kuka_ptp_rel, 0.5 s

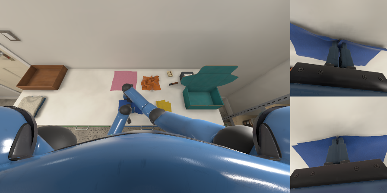R joints -42 30 53 0 -83 -138, 472 135 14, 0 1 -100, -1 -100 -1, 3. L joints -20 -18 111 -7 -73 21, 382 133 17, 35 0 -94, 1 100 0, 10. Torso joints 761. Base. Head 0 63. Camera 92 0 847, 46 0 -89, 0 -100 0

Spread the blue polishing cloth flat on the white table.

R: PTP_REL {A1 0.17, A2 0.03, A3 0.01, A4 0.29, A5 -0.05, A6 0.24}
R: GRIP(0.0)
L: PTP_REL {A1 0.06, A2 0.02, A3 -0.06, A4 0.11, A5 0.18, A6 -0.06}
L: GRIP(4.5)
